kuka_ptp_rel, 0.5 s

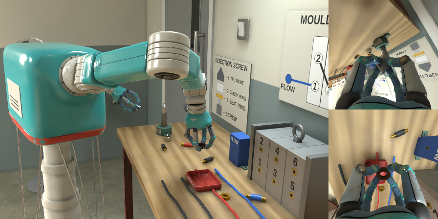R joints 73 102 -88 130 84 -57 107, 354 -413 112, 19 3 -98, 48 -87 7, 24, tips 0 -19 122, 19 0 122, 0 19 123, -19 0 122. L joints 30 54 -43 134 -142 52 136, 415 117 118, 54 -62 -57, 60 76 -26, 15, tips 0 14 120, 14 0 120, 0 -14 121, -14 0 121. Torso joints 450. Base. Camera -332 -1177 520, 55 79 -27, 82 -57 0

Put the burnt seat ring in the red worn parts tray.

R: PTP_REL {A1 -4.05, A2 -1.81, A3 -2.40, A4 -7.23, A5 4.70, A6 -2.88, A7 -5.12}
R: GRIP(9.4)
L: PTP_REL {A1 -0.03, A2 0.02, A3 0.02, A4 0.05, A5 -0.03, A6 0.01, A7 0.02}
L: GRIP(0.4)
